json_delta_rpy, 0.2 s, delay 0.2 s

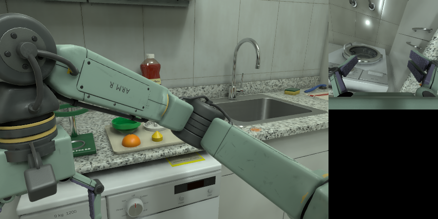R 530 305 990, 0 0 -100, 0 100 0, 120. Base. Camera 236 318 1241, 79 -55 -28, -58 -82 -1

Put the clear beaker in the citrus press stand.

{"base": {"forward": 9.5, "left": -0.4, "turn_left": -1.2}}
